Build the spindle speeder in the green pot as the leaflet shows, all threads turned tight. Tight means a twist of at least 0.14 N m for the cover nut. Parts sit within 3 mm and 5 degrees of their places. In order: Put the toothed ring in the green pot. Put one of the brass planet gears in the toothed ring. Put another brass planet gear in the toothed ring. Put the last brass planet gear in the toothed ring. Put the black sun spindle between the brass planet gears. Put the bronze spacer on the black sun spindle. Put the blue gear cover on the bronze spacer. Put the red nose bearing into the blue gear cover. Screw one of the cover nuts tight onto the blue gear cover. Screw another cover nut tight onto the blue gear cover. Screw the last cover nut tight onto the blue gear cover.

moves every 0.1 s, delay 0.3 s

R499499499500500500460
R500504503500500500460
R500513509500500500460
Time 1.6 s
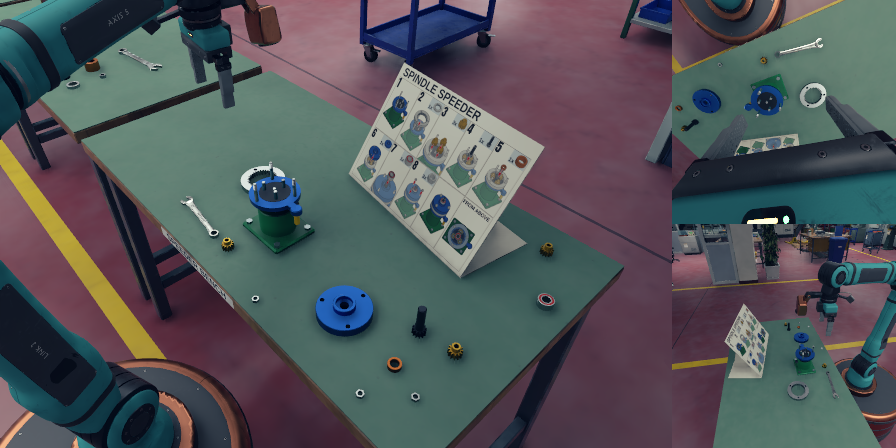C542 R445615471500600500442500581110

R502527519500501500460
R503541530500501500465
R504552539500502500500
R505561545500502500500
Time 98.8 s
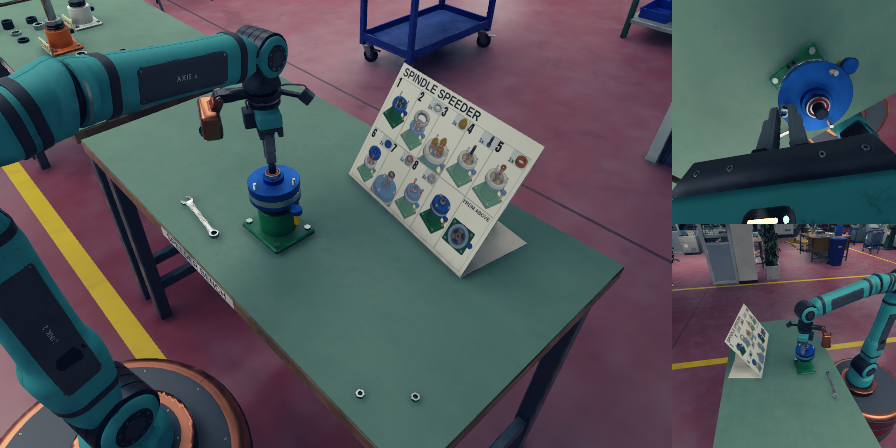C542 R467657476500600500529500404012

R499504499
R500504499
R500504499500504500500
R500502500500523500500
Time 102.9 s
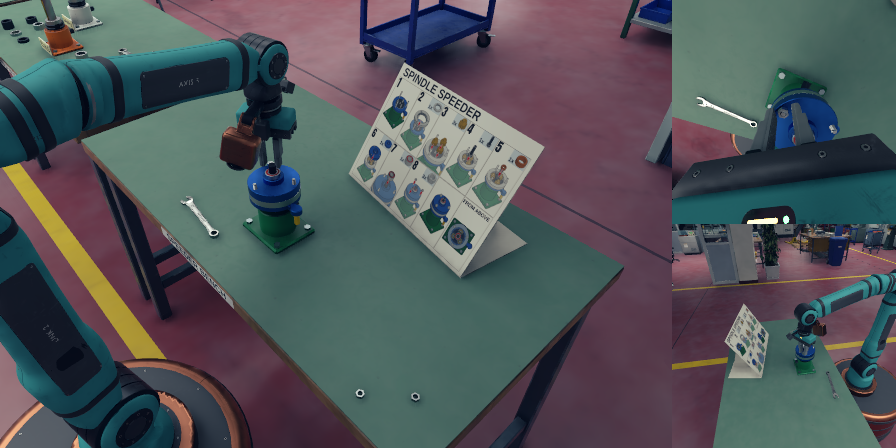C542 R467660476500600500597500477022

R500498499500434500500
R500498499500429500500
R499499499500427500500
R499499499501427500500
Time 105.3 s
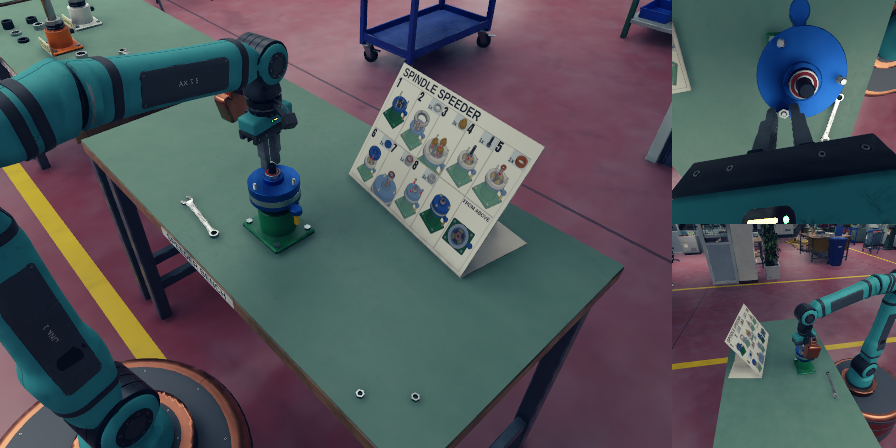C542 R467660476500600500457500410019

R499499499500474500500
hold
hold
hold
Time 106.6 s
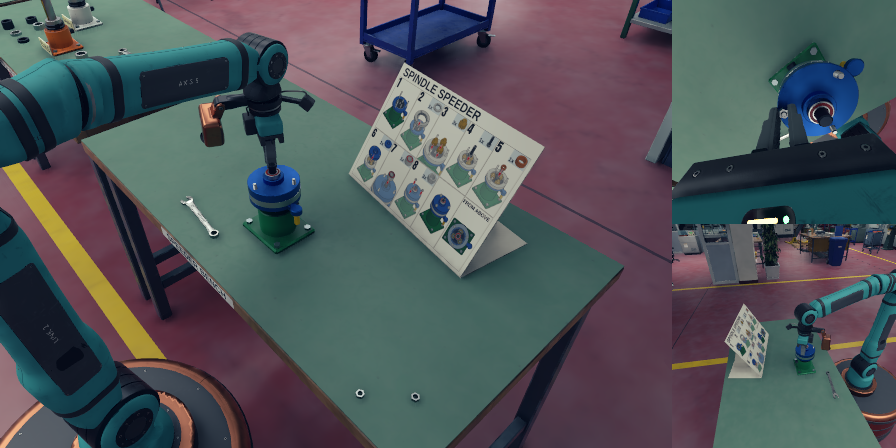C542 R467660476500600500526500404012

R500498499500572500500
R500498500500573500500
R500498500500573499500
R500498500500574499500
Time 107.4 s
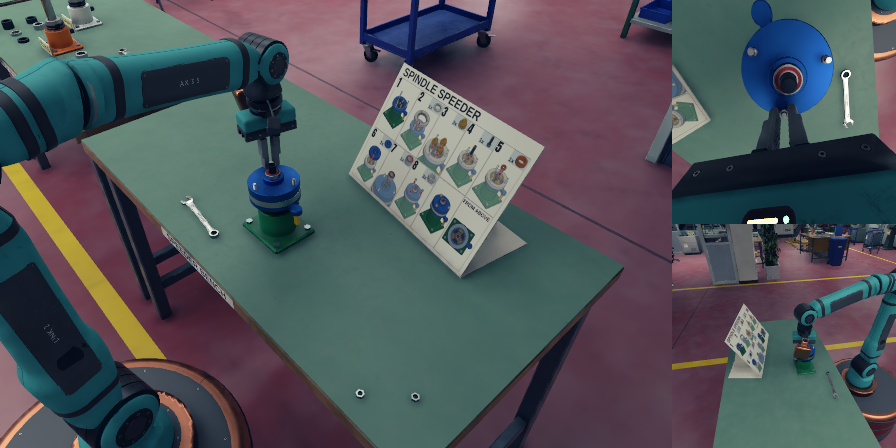C542 R467660476499600499402499479012

R500498500500573499500
R500498500500574499500
R500498500500574499500
R500498500500574499500
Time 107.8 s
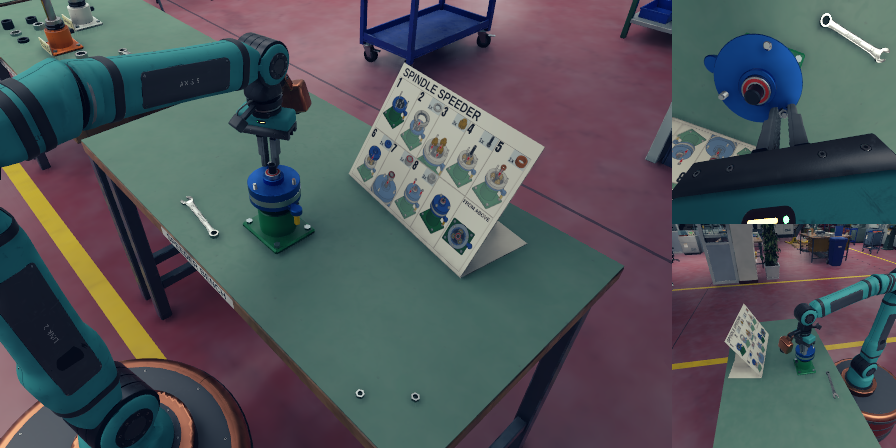C542 R467660476499600500413499549012

R500498500500573499500
R500498500499573499500
R500498499499573499500
R500498499499574499500
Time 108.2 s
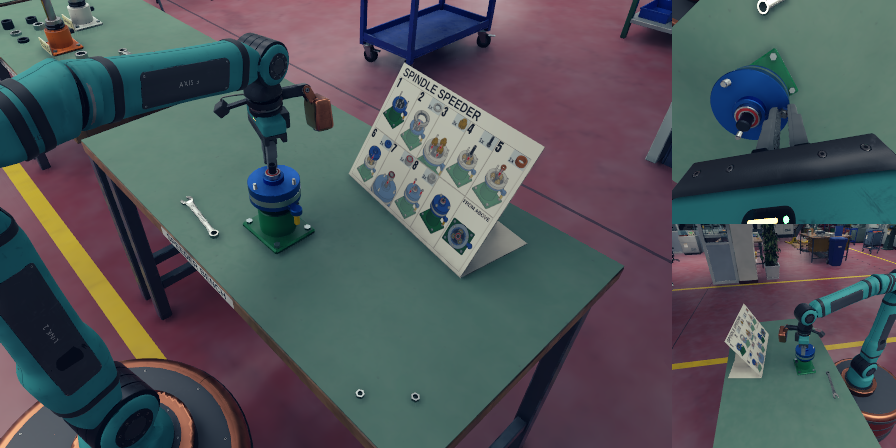C542 R467660476499600500488499599012

R500498499500574500500
R500498499500574500500
R500498499500573500500
R500498499499573500500
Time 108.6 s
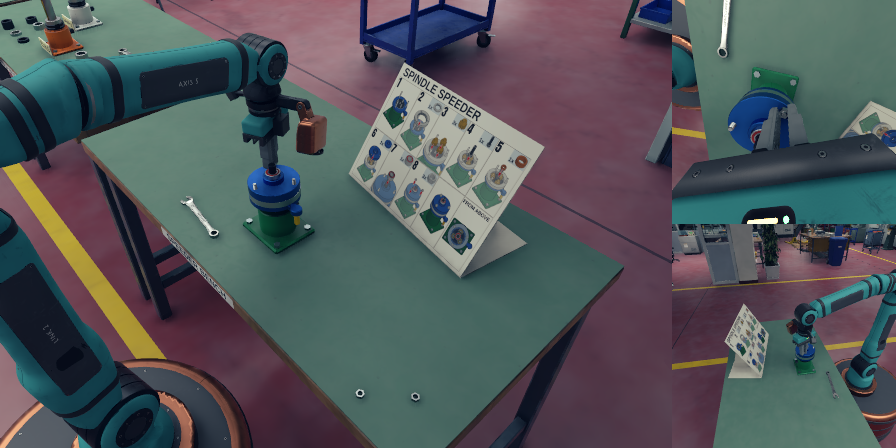C542 R467660476500600500557500582012

R500498499500573500500
R500498499500563500500
R500498499500542500500
hold
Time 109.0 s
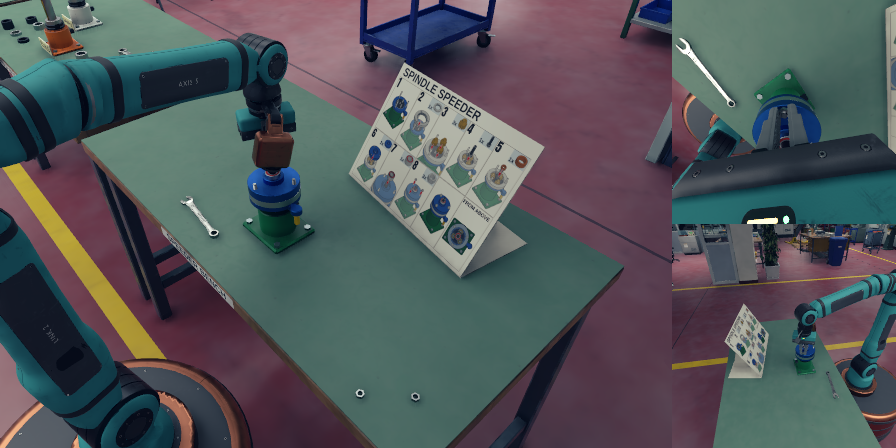C542 R467660476500600500599500514012

hold
hold
hold
R500498499500500500510
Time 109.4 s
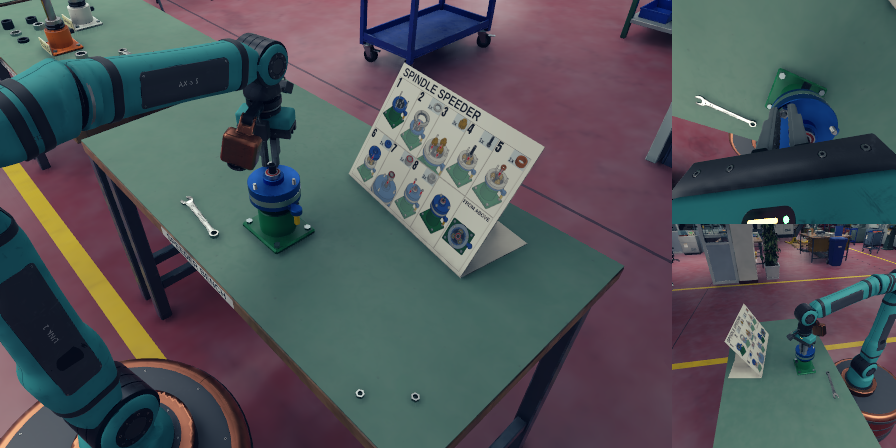C542 R467660476500600500597500478012

R500498499500500500507
hold
hold
R499499499500497500500
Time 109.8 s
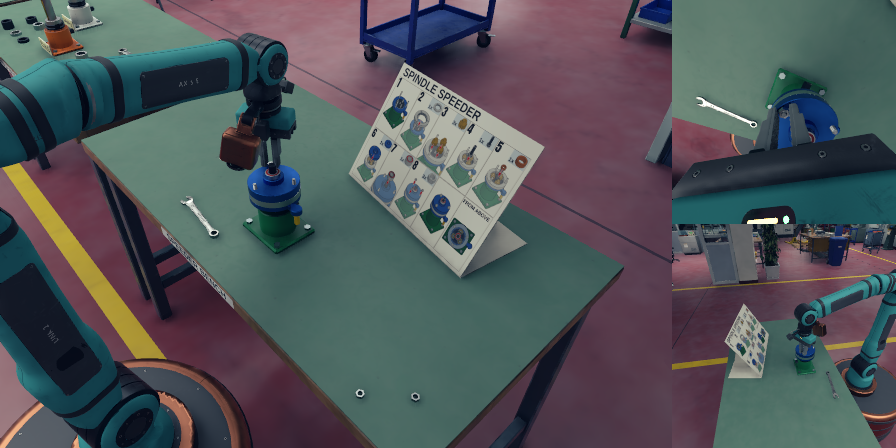C542 R467660476500600500597500477019

R499499499500479500500
R499499499500457500500
R500499499500439500500
R500499500500430500500
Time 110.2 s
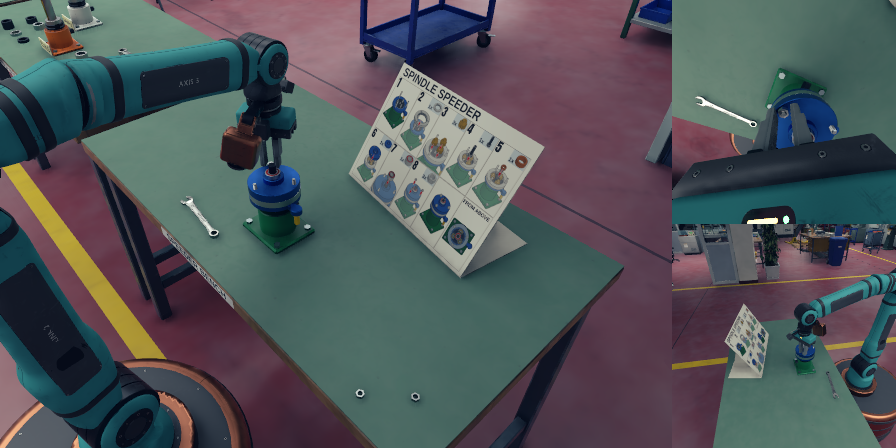C542 R467660476500600500599500488019

R500499500500427500500
R499499499500427500500
R499499499501427500500
R499499499501427500500
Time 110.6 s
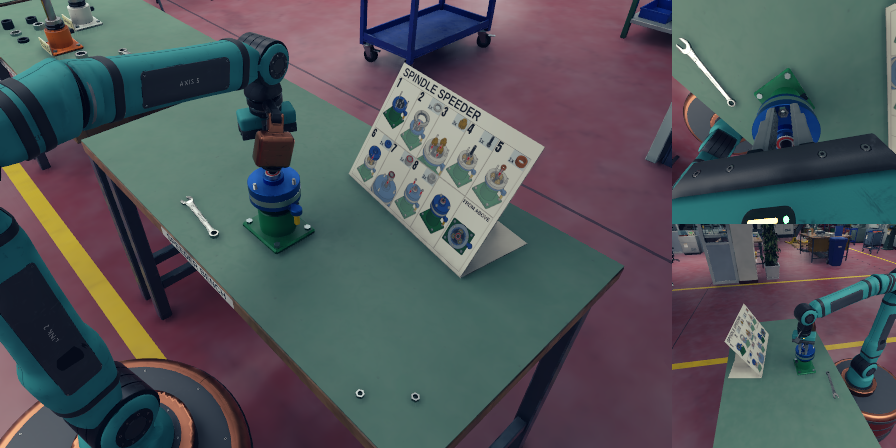C542 R467660477500600500579501561019

R499499499501426500500
R499499499500426500500
R499499499500426500500
R500499499501427500500
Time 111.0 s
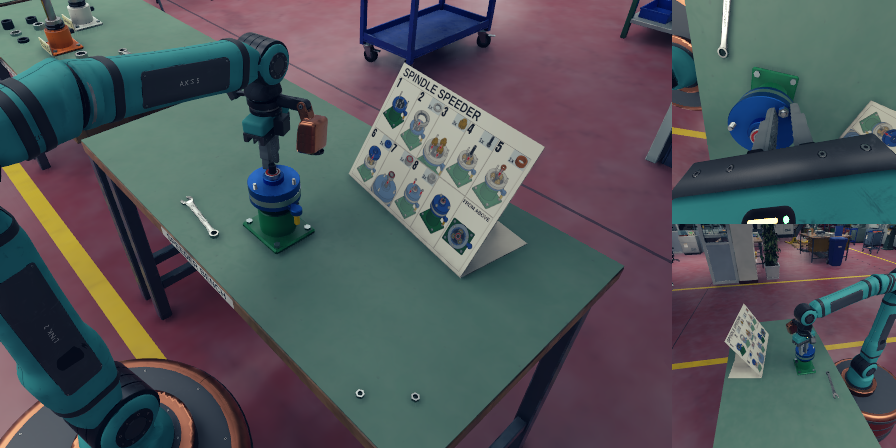C542 R467660476500600500519500598019

R500499499501427500500
R500499499501427500500
R499499499501427500500
R499499499500426500500
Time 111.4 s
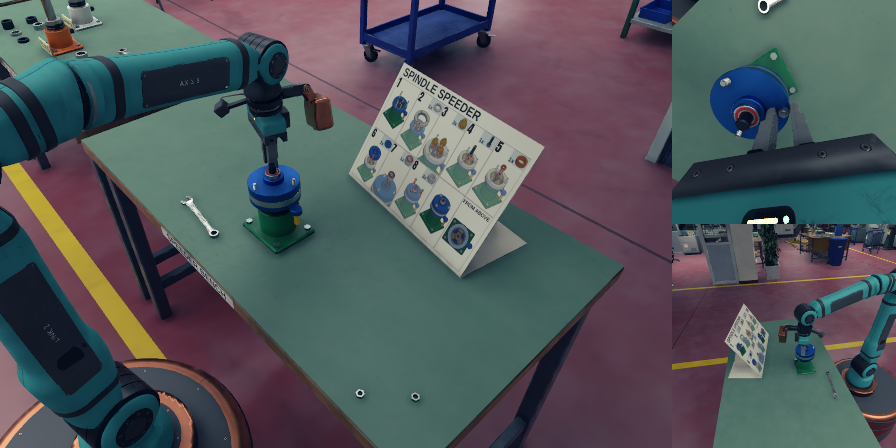C542 R467660476500600500440500580019

R499499499500426500500
R500499499500426500500
R500499499500427500500
R500498499500427501500
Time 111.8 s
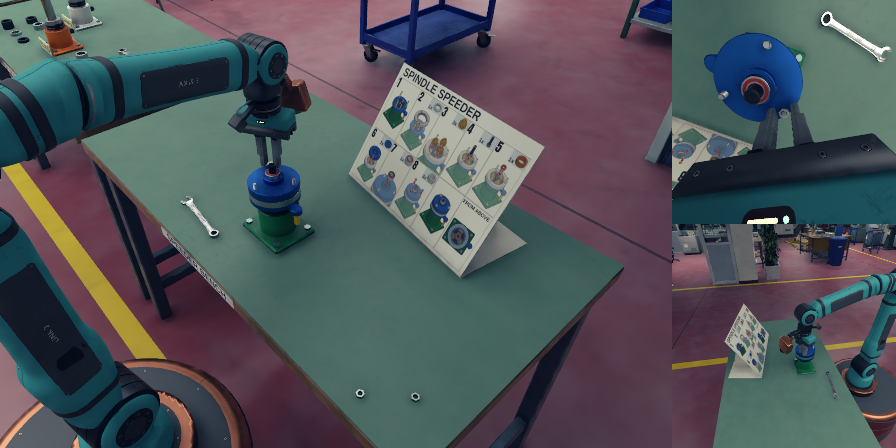C542 R467660476500600500400500499019

R500498499500427501500
R500499499500427501500
R500499499500427500500
R499499499500426500500
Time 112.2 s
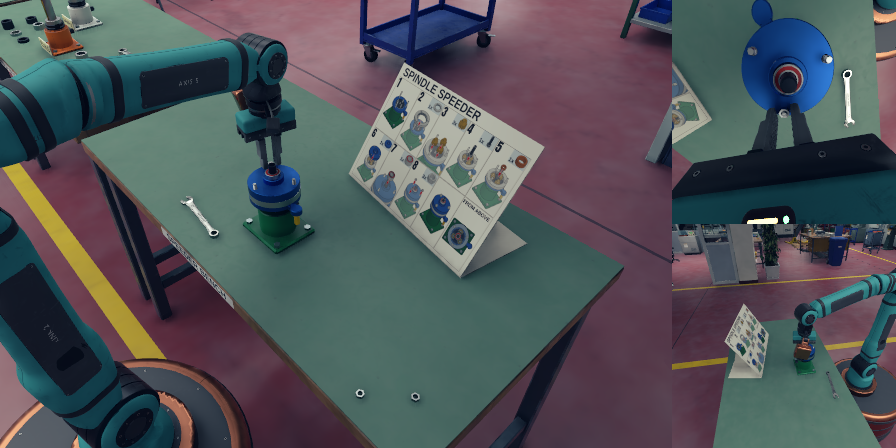C542 R467660476500600500433500426019

R499499500500427500500
R499499500500443500500
R500499500500466500500
hold
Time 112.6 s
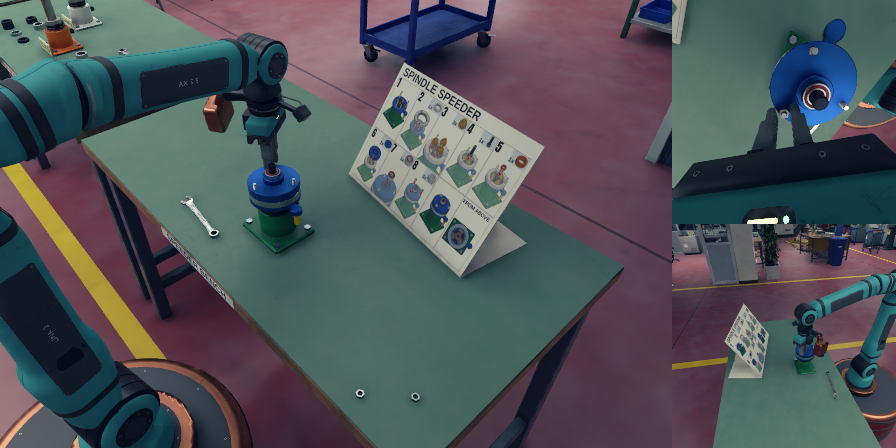C542 R467660476500600500499500400019

hold
R499499499
hold
R499499499500500500500
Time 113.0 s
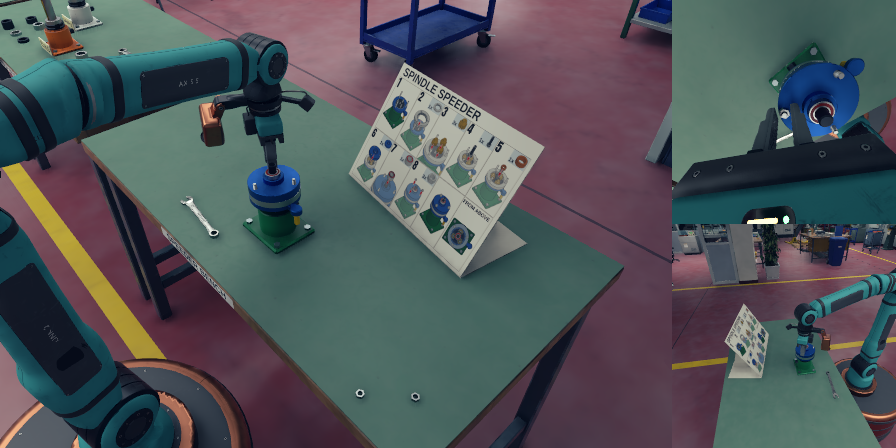C542 R467660477500600500529500404019

R499499499500500500489
hold
hold
hold
hold
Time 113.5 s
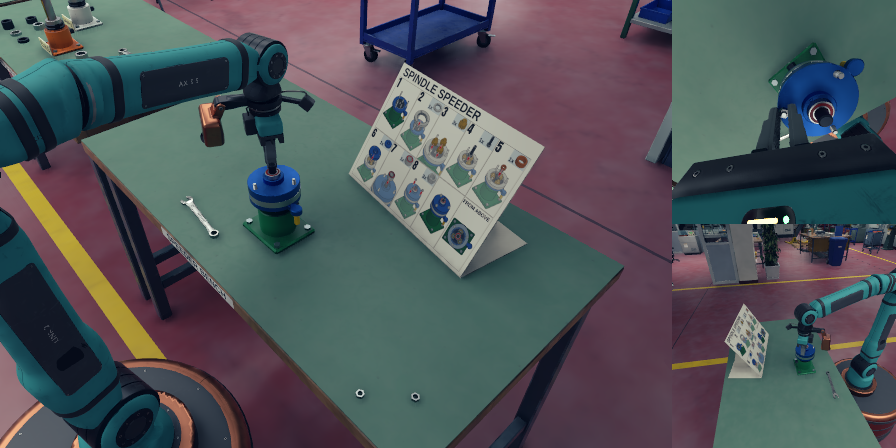C542 R467660476500600500529500404012

R499499499500516500500
R499499499500539500500
R499499499500559500500
R499499499500569500500
R499499499500572500500
R499499499501573500500
